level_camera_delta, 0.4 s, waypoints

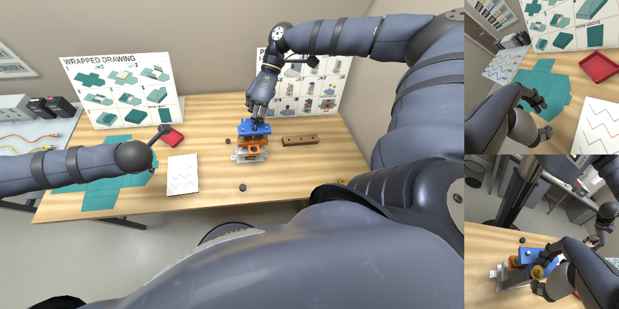R 98 431 396, -1 100 -3, -47 -3 -88, 30, tips 15 24 124, 24 69 126, 6 69 125, -10 40 66, -22 39 59. L -291 510 240, 0 100 0, 85 0 -53, 30, tips 15 -24 124, 24 -70 125, 6 -69 125, -10 -40 67, -21 -39 60. Base. Head -21 61. Camera 641, 0 87 49, 100 0 0

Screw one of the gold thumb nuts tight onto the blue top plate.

R499500500500500500490t500505500i500494500m500495500r500500500l501500500 L500500500500500500501t501501500i500500500m499500500r500500500l500500500 B500500500 E500500
